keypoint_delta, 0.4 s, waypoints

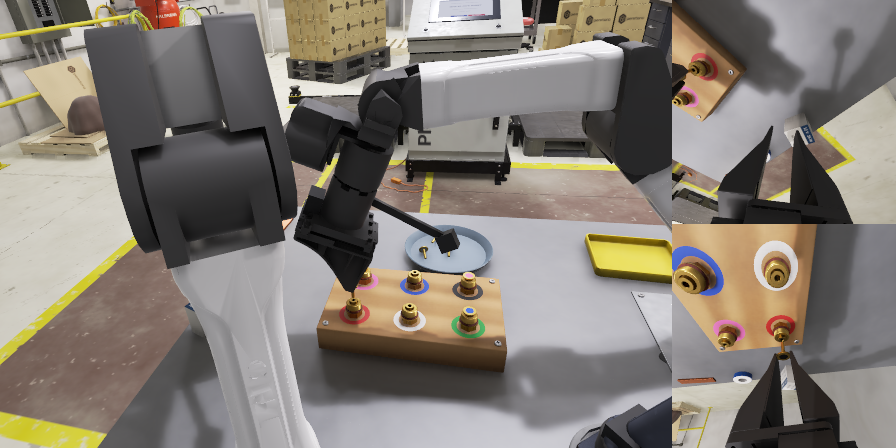R -6 368 473, -38 93 2, -9 -1 -100, 16. L -155 328 455, -1 100 9, -94 2 -33, 28. Camera 467, -4 50 86, 100 8 0

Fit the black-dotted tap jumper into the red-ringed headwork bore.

R498507500503501496504501505 L500500500500500500500500500
